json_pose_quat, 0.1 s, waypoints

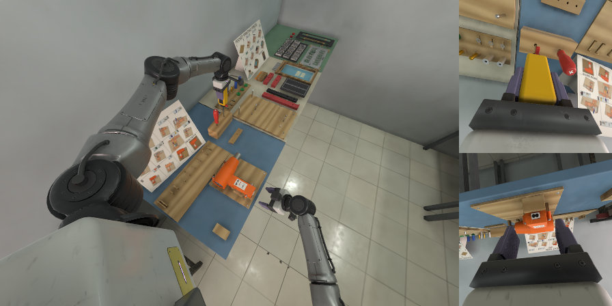R 430 113 950, -33 63 -70, -89 -46 0, 66. L 529 676 1097, 1 0 -100, -86 -50 0, 42. Base. Head 59 61. Camera 194 56 1677, 26 42 -87, 85 -52 0
{"right": {"position": [0.430, 0.113, 0.950], "rotation": [0.200, -0.788, 0.480, 0.330], "gripper": 0.066}, "left": {"position": [0.529, 0.676, 1.097], "rotation": [0.000, -0.867, 0.499, -0.004], "gripper": 0.042}, "base": [0.000, 0.000, 0.000], "head": [1.021, 1.057]}

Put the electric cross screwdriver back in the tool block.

{"right": {"position": [0.431, 0.113, 0.949], "rotation": [0.200, -0.788, 0.480, 0.328]}, "left": {"position": [0.530, 0.677, 1.085], "rotation": [-0.001, -0.867, 0.498, -0.003], "gripper": 0.032}, "base": [0.000, 0.000, -0.001], "head": [1.013, 1.057]}
